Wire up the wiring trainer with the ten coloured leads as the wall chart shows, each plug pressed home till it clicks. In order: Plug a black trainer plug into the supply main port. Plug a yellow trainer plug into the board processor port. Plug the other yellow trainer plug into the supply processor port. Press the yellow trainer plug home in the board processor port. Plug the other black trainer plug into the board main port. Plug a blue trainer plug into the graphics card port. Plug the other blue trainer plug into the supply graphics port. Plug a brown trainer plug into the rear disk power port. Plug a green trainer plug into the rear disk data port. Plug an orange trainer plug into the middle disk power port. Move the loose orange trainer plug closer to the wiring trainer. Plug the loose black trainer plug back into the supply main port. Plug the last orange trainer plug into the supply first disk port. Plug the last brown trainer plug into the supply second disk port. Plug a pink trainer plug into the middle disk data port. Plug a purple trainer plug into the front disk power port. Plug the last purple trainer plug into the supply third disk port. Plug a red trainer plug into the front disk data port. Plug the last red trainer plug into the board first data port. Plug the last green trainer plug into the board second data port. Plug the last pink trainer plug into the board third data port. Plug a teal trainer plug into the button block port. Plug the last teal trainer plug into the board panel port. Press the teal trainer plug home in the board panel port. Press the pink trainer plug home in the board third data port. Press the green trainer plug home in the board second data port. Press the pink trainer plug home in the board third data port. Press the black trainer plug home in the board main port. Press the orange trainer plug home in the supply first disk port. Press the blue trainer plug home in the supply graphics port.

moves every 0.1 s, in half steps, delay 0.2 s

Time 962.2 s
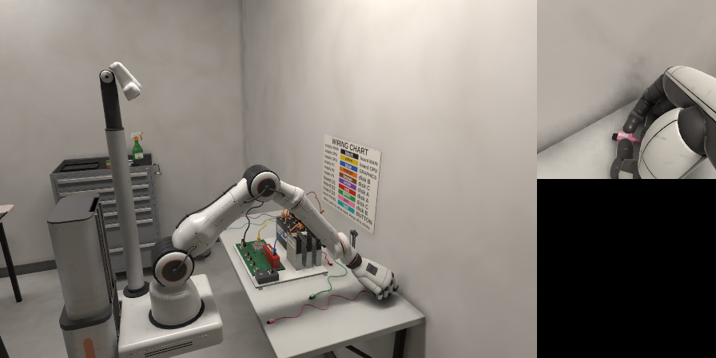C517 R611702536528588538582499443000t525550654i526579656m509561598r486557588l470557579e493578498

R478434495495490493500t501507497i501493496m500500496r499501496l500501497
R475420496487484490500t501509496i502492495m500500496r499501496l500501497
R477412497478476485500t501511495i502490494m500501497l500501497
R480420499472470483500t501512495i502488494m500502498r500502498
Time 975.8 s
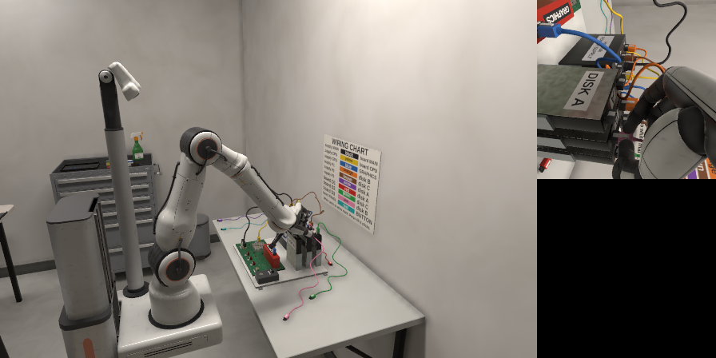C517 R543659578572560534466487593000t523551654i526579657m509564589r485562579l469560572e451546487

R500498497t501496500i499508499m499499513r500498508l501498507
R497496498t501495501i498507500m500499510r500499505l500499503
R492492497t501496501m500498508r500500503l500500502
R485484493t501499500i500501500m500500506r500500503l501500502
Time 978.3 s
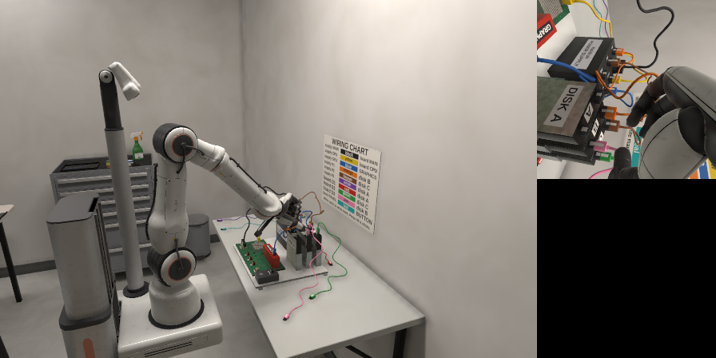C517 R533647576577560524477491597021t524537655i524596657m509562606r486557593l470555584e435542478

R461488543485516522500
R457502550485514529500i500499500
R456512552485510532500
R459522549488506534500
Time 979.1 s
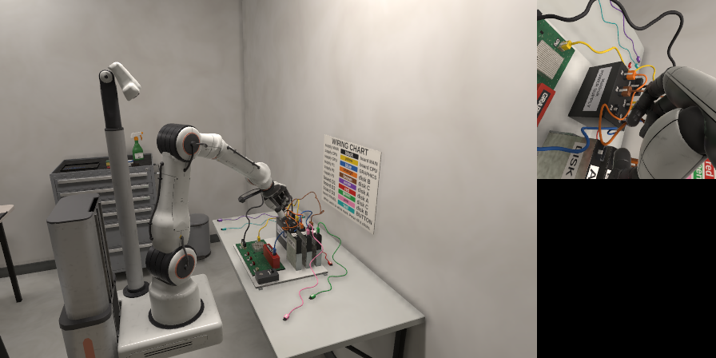C517 R516649592552585495495509599021t524537655i524596657m509562606r486557593l470555584e436543485

R492506507501500508500
hold
R498498499
hold
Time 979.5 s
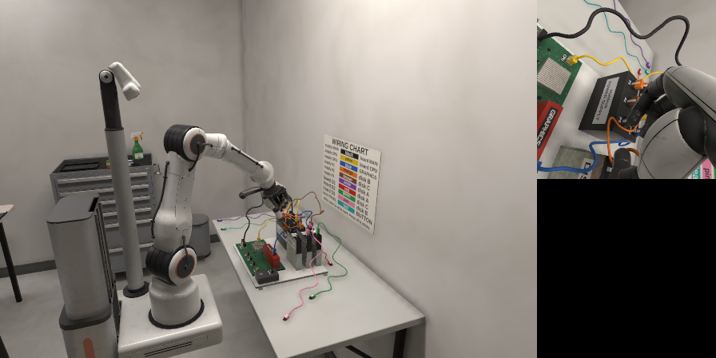C517 R513652596545589493494510599021t524537655i524596657m509562606r486557593l470555584e439544490

hold
R500494497
R500484497e500486500
R500468497e502468501
R500454497e502458501
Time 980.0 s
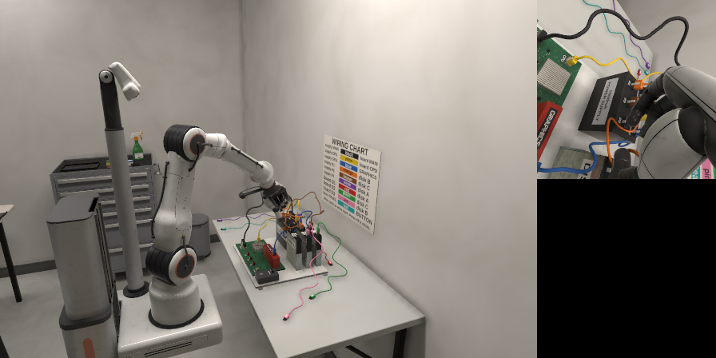C517 R513651596545589494494510599021t524537655i524596657m509562606r486557593l470555584e439544490

R500448497e498456499
R500446497e498456499
R500452497e500456500
R500456497e502458501
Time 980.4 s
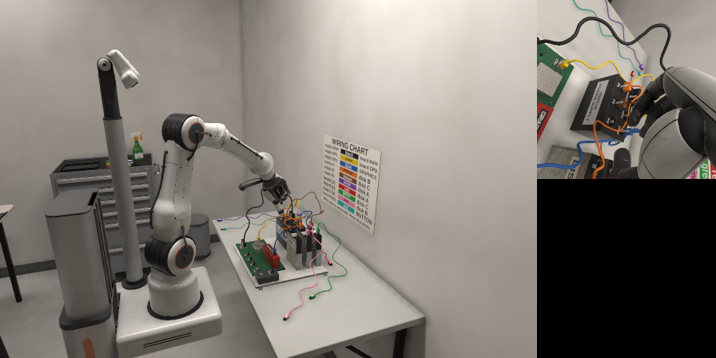C517 R513643596545589494494510599021t524537655i524596657m509562606r486557593l470555584e439536489

R500456497e502458501
R498456499e502458501
R498456499e502458501
R500462497e502458504
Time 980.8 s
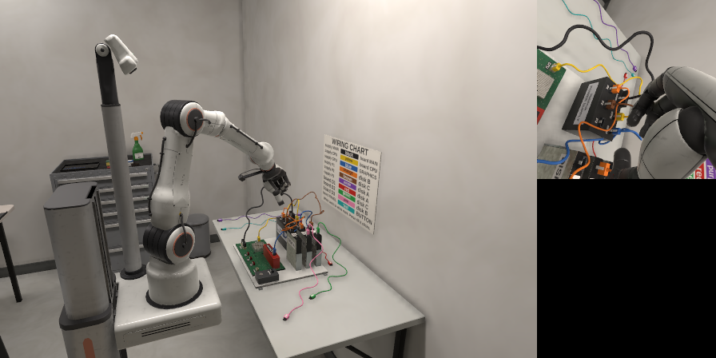C517 R513632596545589494494510599021t524537655i524596657m509562606r486557593l470555584e439527489

R500474497e503464505
hold
hold
hold
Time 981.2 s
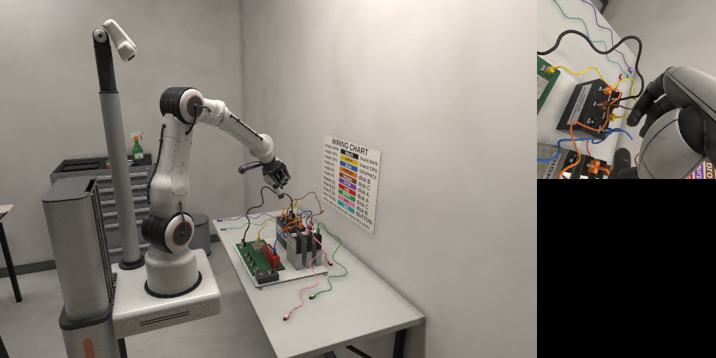C517 R513625596545589494494510599021t524537655i524596657m509562606r486557593l470555584e439518490

hold
hold
B500501500
B498507500
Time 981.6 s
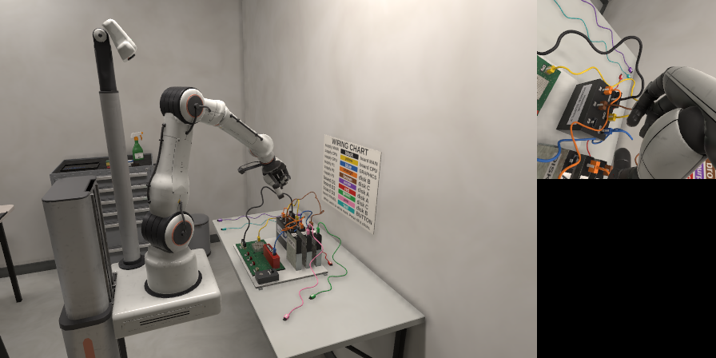C517 R513625596545589494494510599021t524537655i524596657m509562606r486557593l470555584e439518490

B495517500
B491529500
B488539500
B486548500
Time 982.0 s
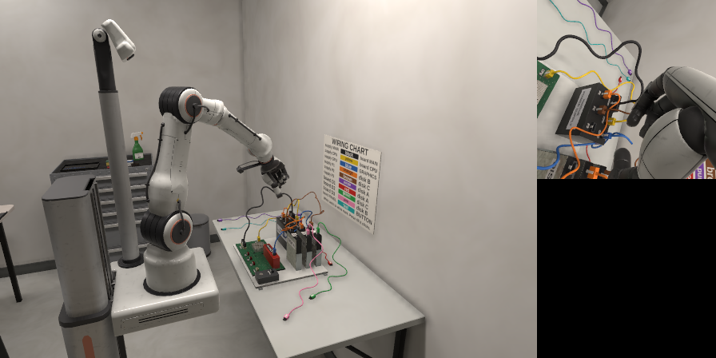C517 R511625599544589494494509599021t524537655i524596657m509562606r486557593l470555584e437518493

B485555500
B483559500
B482562501
B481563501
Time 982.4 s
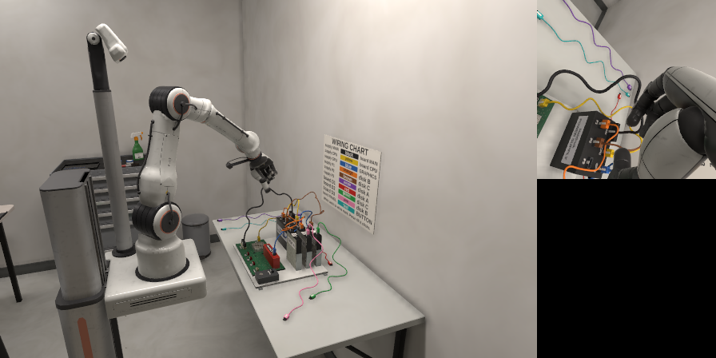C517 R497625618545589494494510599021t524537655i524596657m509562606r486557593l470555584e425518509

B482564500
B483560500
B484556500
B486549500
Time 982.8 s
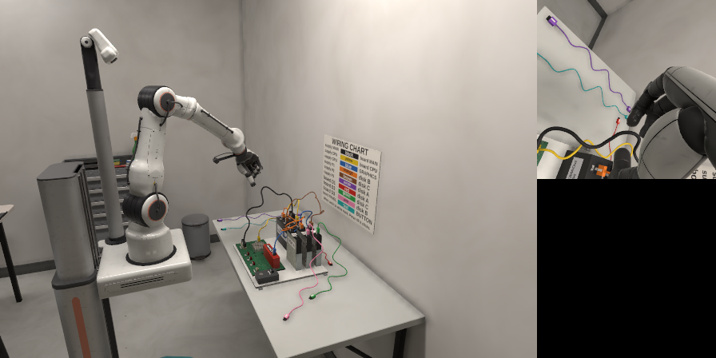C517 R482625638545589494494510599021t524537655i524596657m509562606r486557593l470555584e408518532

B488541500
B491531500
B494520500
B497510500
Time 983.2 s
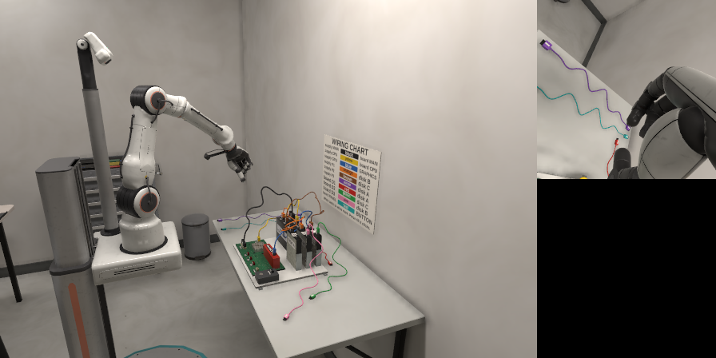C517 R469625657545589494494510599021t524537655i524596657m509562606r486557593l470555584e395518550

hold
hold
hold
hold
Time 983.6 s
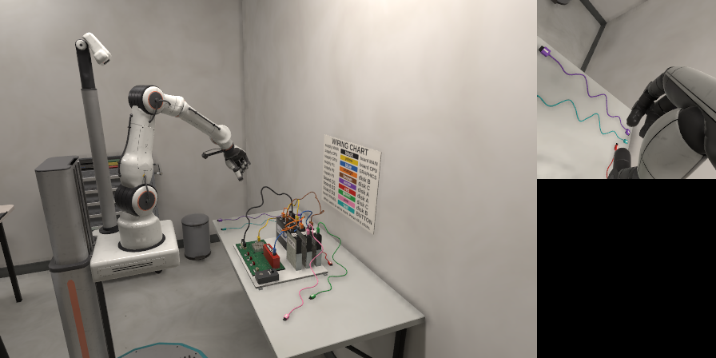C517 R465625661545589494494510599021t524537655i524596657m509562606r486557593l470555584e391518555

hold
hold
R491508508498500509500
R482520519496500518500
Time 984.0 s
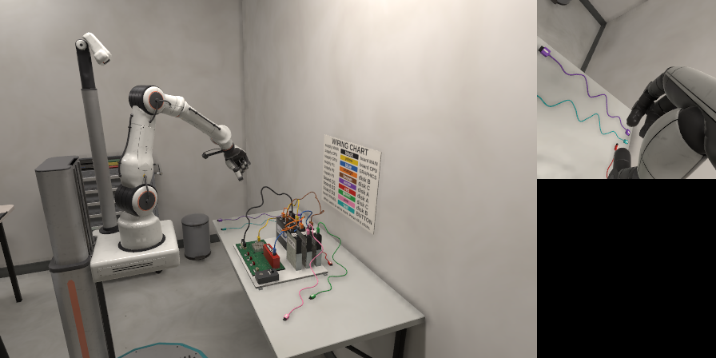C517 R465625661545589494494510599021t524537655i524596657m509562606r486557593l470555584e392518555

R477534533494498526500
R470542540494498533500
R465552547495496539500
R461560549498496542500
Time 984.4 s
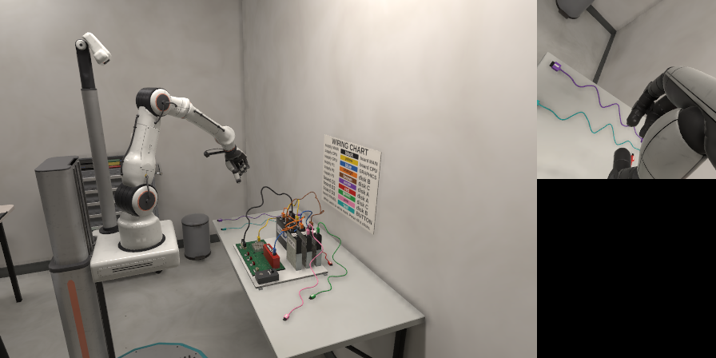C517 R461631666531595490491513599021t524537655i524596657m509562606r486557593l470555584e396520561

R461566549499494543500
R463568547499494543500
R463572547502496542500
R463576547505496539500
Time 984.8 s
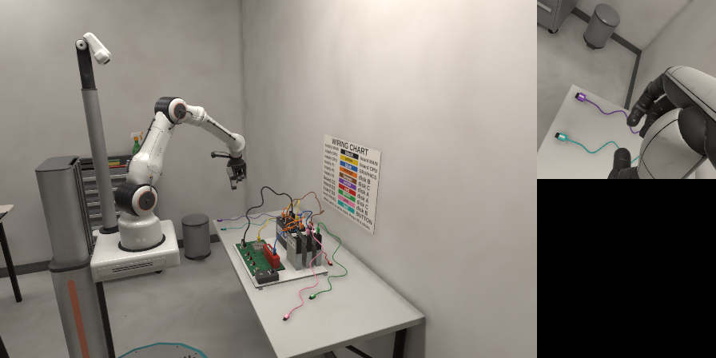C517 R452643676506599487485514598021t524537655i524596657m509562606r486557593l470555584e406529576

R465578544506496538500
R465582544507496536500
R468582541505496532500
R465586538506496528500
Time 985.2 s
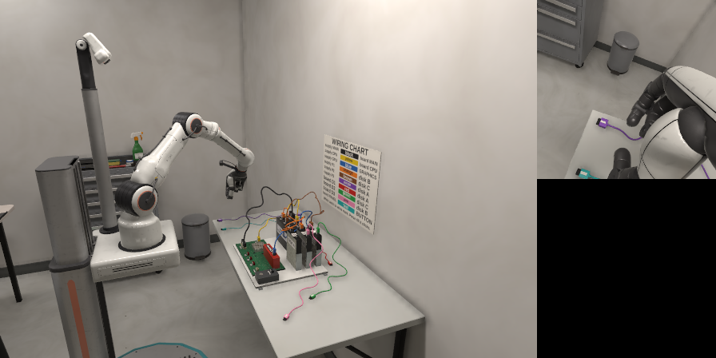C517 R441662687475596486476508597021t524537655i524596657m509562606r486557593l470555584e418545590

R467586535505498522500
R472580529503498515500
R480566522504498508500
R487548513503500502500
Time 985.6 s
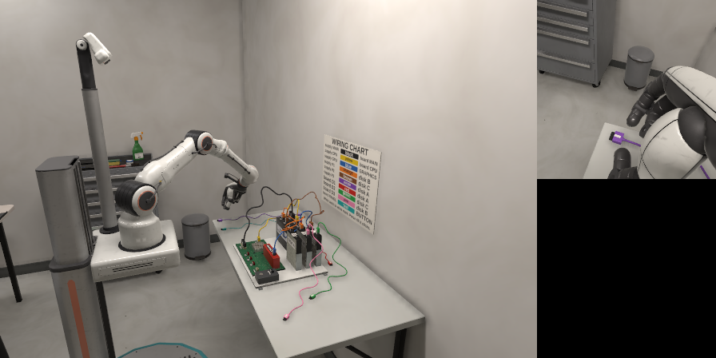C517 R433679696457589486472501596021t524537655i524596657m509562606r486557593l470555584e425565601

R493532505502500501500
R496522502
R497514500
R498506499
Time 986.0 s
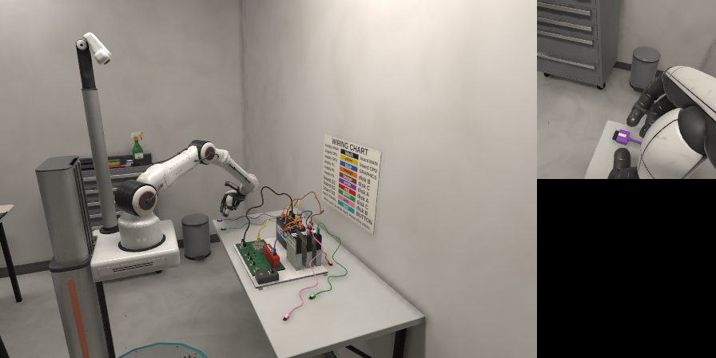C517 R431690699455588486470500595021t524537655i524596657m509562606r486557593l470555584e427577606

R500502497
hold
hold
hold
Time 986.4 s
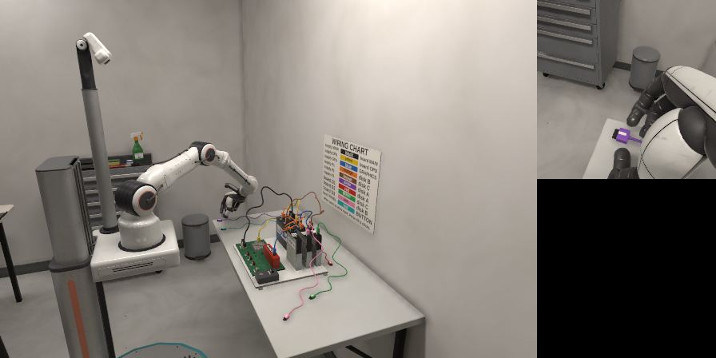C517 R431691699455588486471500596021t524537655i524596657m509562606r486557593l470555584e427578607

R491502511499500502500
R483510522500502503500
R480526525499502504500
R487534520
R491536511500502503500
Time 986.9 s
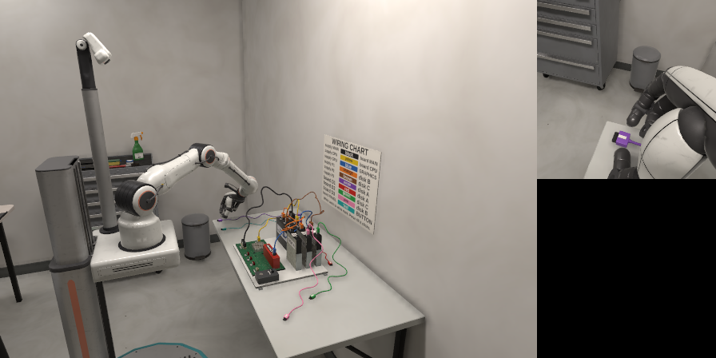C517 R429693702454588486471500596021t524537655i524596657m509562606r486557593l470555584e426581608

R495528503
R497522500
R498514499
R498508499
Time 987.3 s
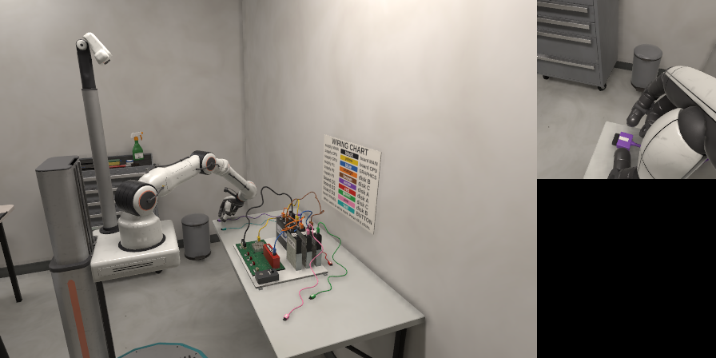C517 R427700705452586486472500596021t524537655i524596657m509562606r486557593l470555584e426590610

R498502499
R500500497
hold
hold
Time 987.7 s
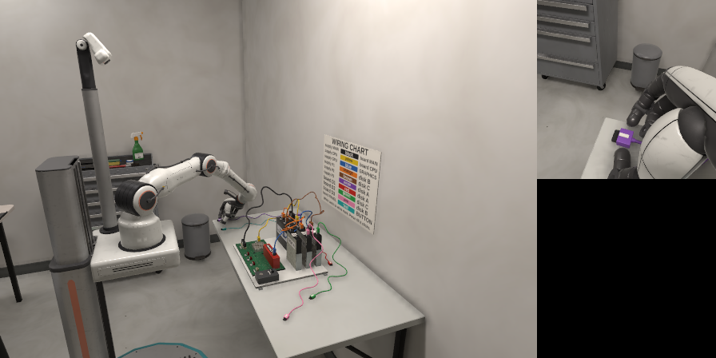C517 R427703705452586486472500596021t524537655i524596657m509562606r486557593l470555584e426592610

R498502499
R498504499
Ri500501500
hold
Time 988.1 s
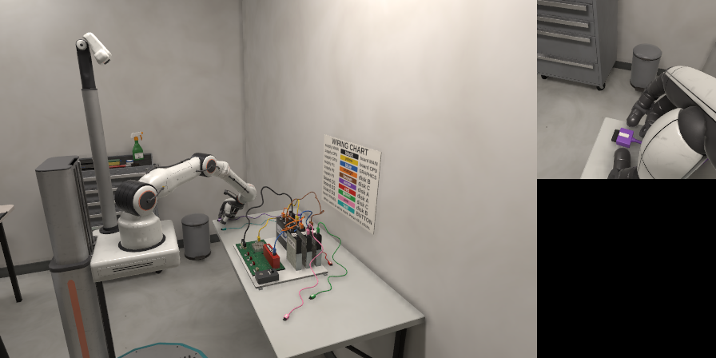C517 R427703705452587486472500596021t524537654i524596656m509562606r486557593l470555584e426592610

hold
R500500497t500505500i500496500
R498498499
R498496499
Rt500502500i500496500
Ri500496500
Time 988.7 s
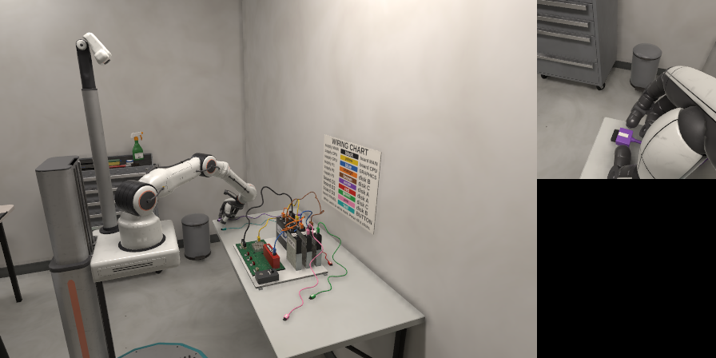C517 R427703705452587486472500596015t524541654i524593656m509562606r486557593l470555584e426592610

Rt500502500i500496500
Rt500503500i501496500
Rt500503500i501495500
Rt500503500
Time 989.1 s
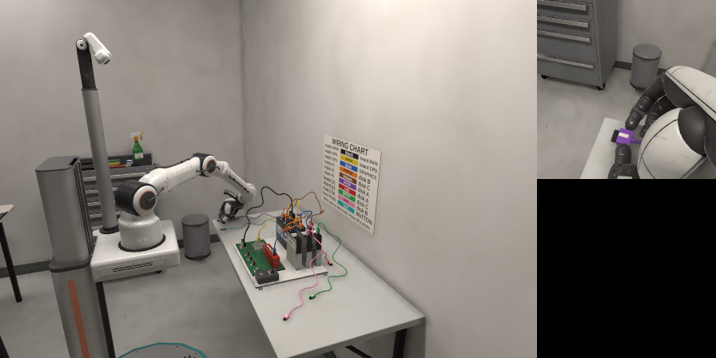C517 R427703705452587486472500596012t524543654i525589656m509562605r486557593l470555584e426592610

Rt500499500i499500500
Rt501505497i501495497m500500498r500500498l500501499
Rt501512495i502488494m500499495r500500496l501500496
Rt502517493i503484492r500500496l501501496
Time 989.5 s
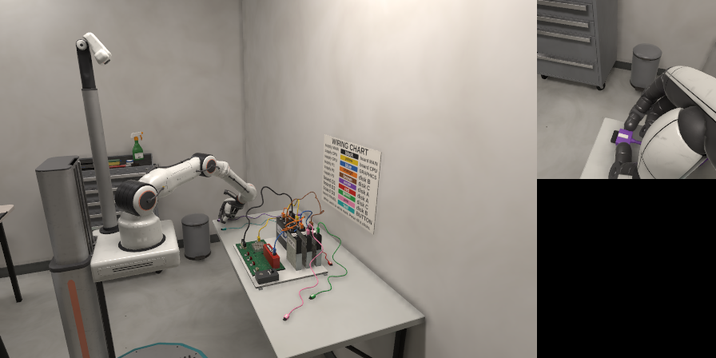C517 R427703705452587486472500596009t524544655i525586657m509562605r486557593l470555584e426592610

R500490497m500500495r500500496l501501496
R501482498500500503500t502517493i503484492m500500495r500500496l501501496
R503470500498502506500r500501496
R504460498498504509500m500500496r500501496l500501497
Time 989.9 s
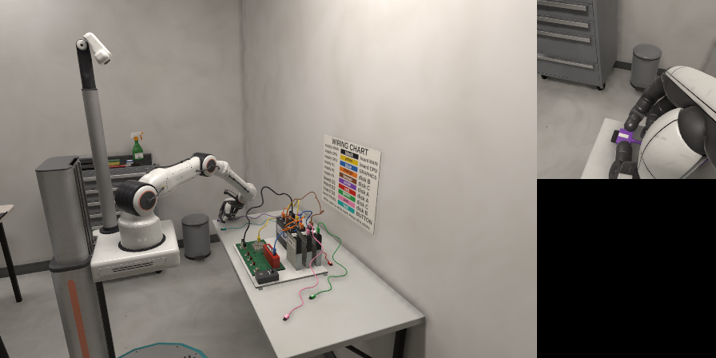C517 R427702705452586486472500596006t525546654i525585656m509561599r486557588l470556580e426592610

R506442499498506512500m500500496r500501496l500501497
R508426499496508515500
R513410500496510518500m500501496r500501497l500501497
R514400498497514520500
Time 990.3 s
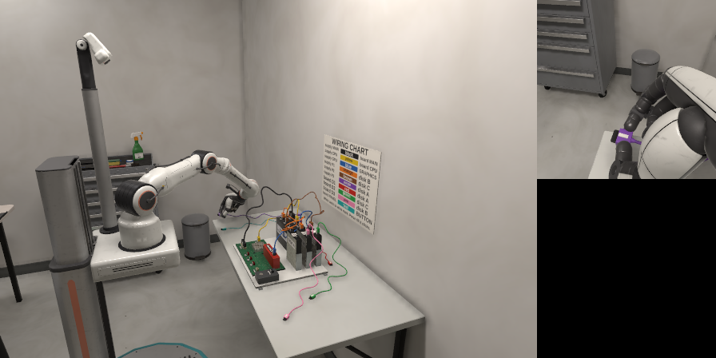C517 R428692706445582487476499597005t525546654i526585656m509561594r486558583l470558575e427589609

R515396497498518522500m500501497r499502498l500501498
R518394497497520523500m500502498r499502498l500501499
R518394494497520523500
R518396494498522522500
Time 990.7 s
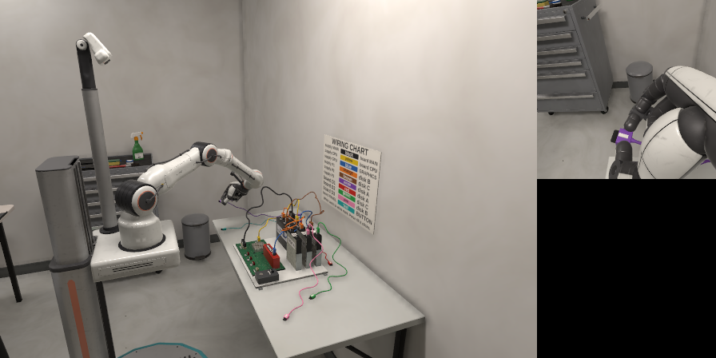C517 R430670706432573493488498599006t525546654i526585656m509563590r486559581l469559573e429579605

R518396494500526523500
R518396494500526523500
R519396492501526521500
R519398492502526520500
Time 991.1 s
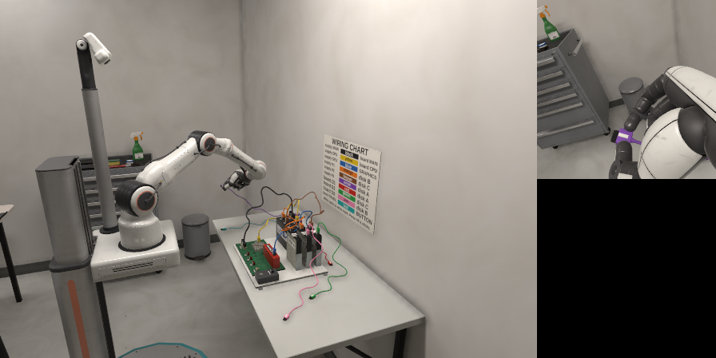C517 R433650706422563504504499600007t525546654i526585656m509564589r486560580l469560572e429565599

R518400494504526521500
R518398494504528521500
R515400494505528519500
R515398494508530519500
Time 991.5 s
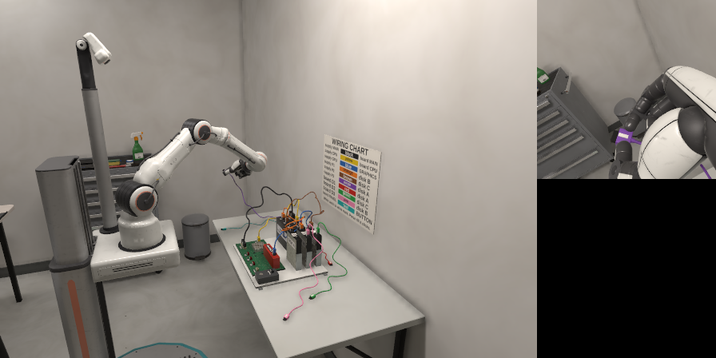C517 R438625706416548524527500596007t525546654i526585656m509564589r486560580l469560572e426552590

R516400492508530519500
R517398491509532520500
R516402492509532517500
R517400491510532516500
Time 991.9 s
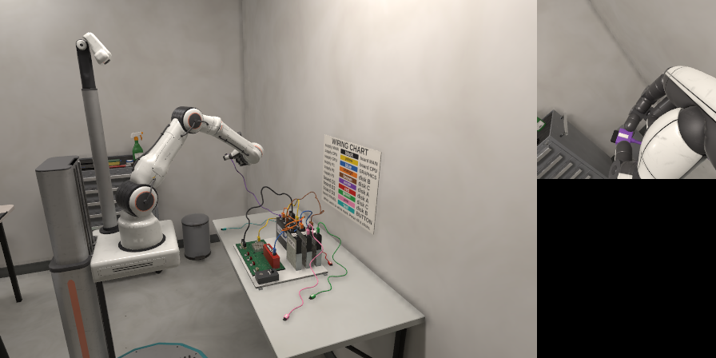C517 R442603706418534545548501588007t525546654i526585656m509564589r486560580l469560572e420539581

R517400488510528513500
R519402489511528512500
R519408489510526510500
R517420488508520509500
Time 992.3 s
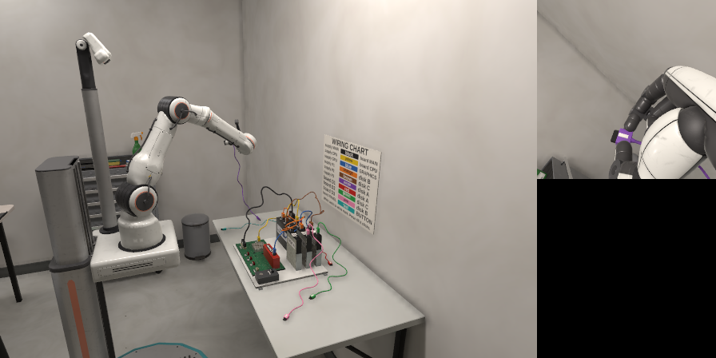C517 R446584706426522563565501576007t525546654i526585656m509564589r486560580l469560572e411528571

R514436488506516505500
R512450492506512502500
R508462493503508502500
R508472493503506502500
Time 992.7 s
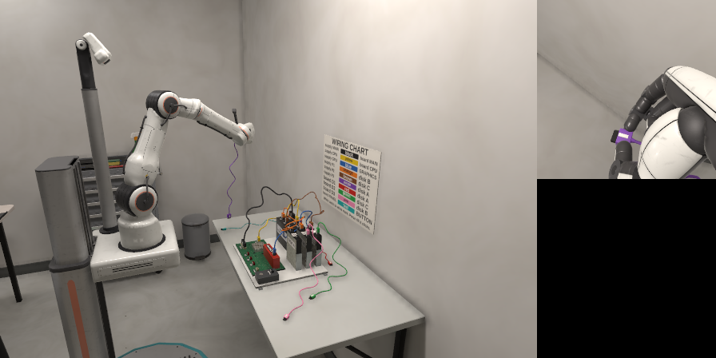C517 R451565704437513577577502563007t525546654i526585656m509564589r486560580l469560572e403523563

R505478494
R502482494502504501500
R501486496502504501500
R501488496
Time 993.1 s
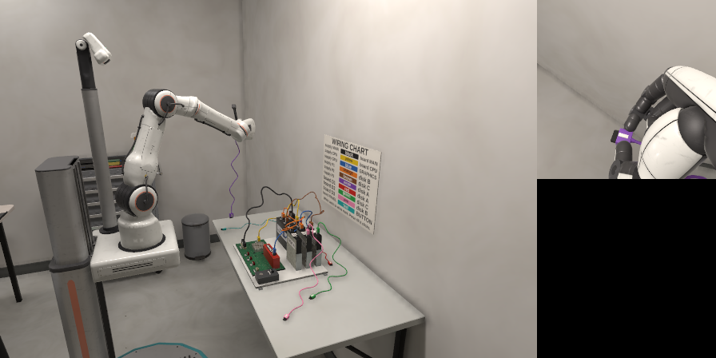C517 R453559704440511579580502560007t525546654i526585656m509564589r486560580l469560572e401521561

R501492496501502498500
hold
R498496496
hold
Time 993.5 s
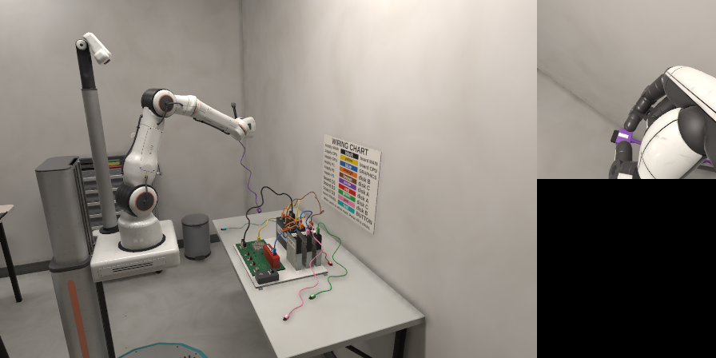C517 R454558704441510580581501559007t525546654i526585656m509564589r486560580l469560572e400521560

hold
hold
hold
hold
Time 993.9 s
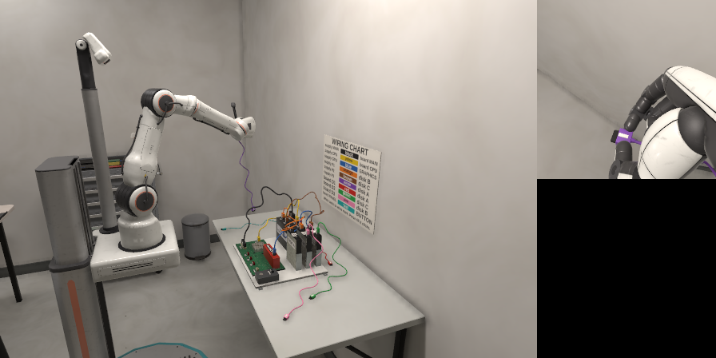C517 R454557704442510581581501559007t525546654i526585656m509564589r486560580l469560572e400521560

hold
hold
hold
hold
